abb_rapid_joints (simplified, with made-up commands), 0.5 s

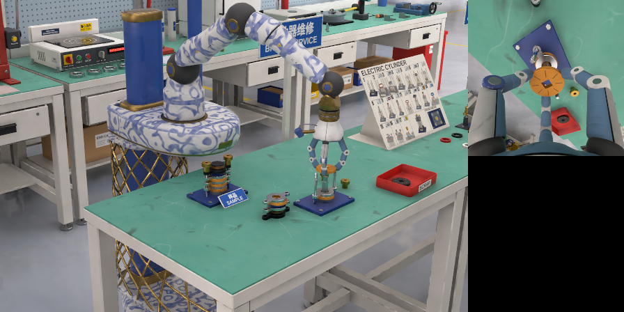R joints 3 50 21 80 -20 54 -98, 603 97 120, 0 0 -100, -51 86 0, 53, tips 0 -32 146, 31 18 146, -31 18 146. Torso joints 579. Base. Camera 1769 -1375 848, -68 64 -35, 68 73 1
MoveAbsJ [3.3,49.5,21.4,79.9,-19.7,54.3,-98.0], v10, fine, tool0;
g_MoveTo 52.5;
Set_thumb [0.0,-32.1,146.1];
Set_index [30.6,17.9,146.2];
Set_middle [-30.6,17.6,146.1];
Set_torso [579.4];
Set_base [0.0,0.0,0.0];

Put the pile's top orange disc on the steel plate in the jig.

MoveAbsJ [3.0,51.6,20.8,80.3,-20.4,51.8,-97.5], v50, fine, tool0;
g_MoveTo 37.6;
Set_thumb [0.0,-19.4,141.9];
Set_index [13.9,8.8,140.9];
Set_middle [-13.6,7.4,139.9];
